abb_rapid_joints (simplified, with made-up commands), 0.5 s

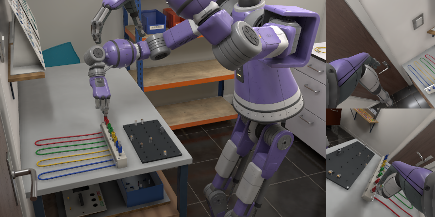R joints 60 34 -38 69 83 -82 -72, 518 -182 85, 4 0 -100, 4 100 0, 0, tips 16 36 124, 17 56 125, 6 45 63, -10 43 55. L joints 110 37 -48 85 63 -108 35, 535 209 497, 0 0 -100, -100 0 0, 96, tips 15 12 123, 21 -106 124, 4 -106 125, -13 -107 122. Torso joints 516. Base. Camera 765 1157 773, -31 -84 -45, -94 35 -1
T_ROB_R: MoveAbsJ [60.0,33.5,-38.3,69.4,83.2,-82.1,-71.8], v10, fine, tool0;
T_ROB_R: g_MoveTo 0.0;
T_ROB_R: Set_thumb [15.7,36.1,123.9];
T_ROB_R: Set_index [17.1,56.3,125.4];
T_ROB_R: Set_middle [6.5,45.0,63.0];
T_ROB_R: Set_ring [-10.1,43.4,55.3];
T_ROB_L: MoveAbsJ [109.9,36.7,-48.3,84.7,62.9,-108.1,34.8], v10, fine, tool0;
T_ROB_L: g_MoveTo 96.0;
T_ROB_L: Set_thumb [15.1,12.0,123.1];
T_ROB_L: Set_index [21.1,-105.7,124.2];
T_ROB_L: Set_middle [4.0,-106.2,125.3];
T_ROB_L: Set_ring [-12.5,-106.9,121.5];
Set_torso [515.9];
Set_base [0.0,0.0,0.0];

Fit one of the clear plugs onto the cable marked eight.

T_ROB_R: MoveAbsJ [60.0,32.7,-38.4,67.4,82.7,-81.9,-70.6], v20, fine, tool0;
T_ROB_R: Set_thumb [18.7,53.6,117.5];
T_ROB_R: Set_index [19.0,39.8,118.8];
T_ROB_L: MoveAbsJ [109.9,36.6,-48.3,84.4,62.8,-108.0,34.6], v10, fine, tool0;
Set_base [-0.1,0.0,0.0];
